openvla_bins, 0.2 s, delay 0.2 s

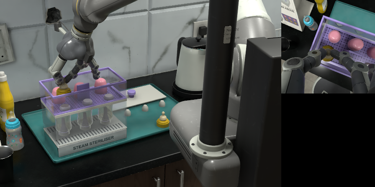R -240 -48 1469, -37 70 61, 67 -25 70, 7, tips 0 -16 176, 30 111 167, 0 15 178, -30 111 167. Base. Camera 874, 1 -90 -44

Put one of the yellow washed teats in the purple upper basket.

128 136 132 129 128 129 0 128 128 128 128 128 128 128 128 128 128 128 128 128 128 128
